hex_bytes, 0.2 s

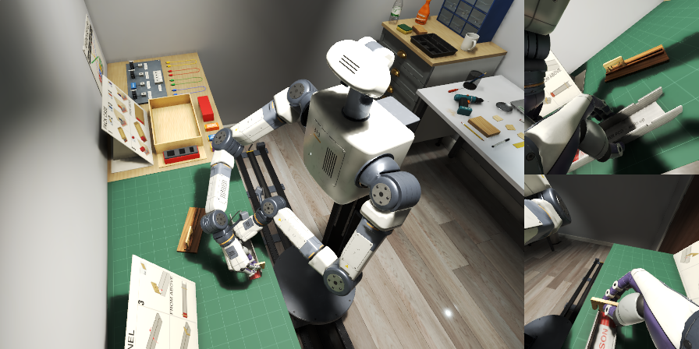R 0 1092 539, 51 85 9, 24 -4 -97, 1, tips 16 38 124, 24 53 126, 7 54 125, -10 43 56, -22 42 51. L -45 1133 674, -3 100 4, 94 2 35, 46, tips 15 -16 125, 21 -76 126, 4 -77 126, -12 -89 121, -28 -105 102. Base. Camera 1169, 2 75 66, 100 -3 0

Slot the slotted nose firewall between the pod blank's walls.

7B57F9875803812807FFF800800800800800800800800800800800800800800800800800800800800800AA77FE814802800800800800800800800800800800800800800800800
